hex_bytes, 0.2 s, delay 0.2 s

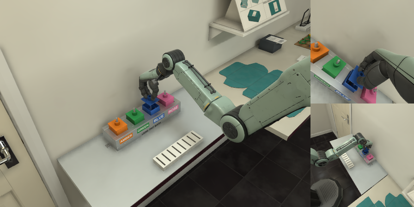R -49 697 944, 0 100 4, -70 -3 71, 14, tips 19 39 148, 31 73 150, 8 72 150, -14 52 68. Base. Camera 843, -2 62 79, 100 4 0

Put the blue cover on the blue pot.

8007FD8598257C87FEFED800800800800800800800800800800800800800800800
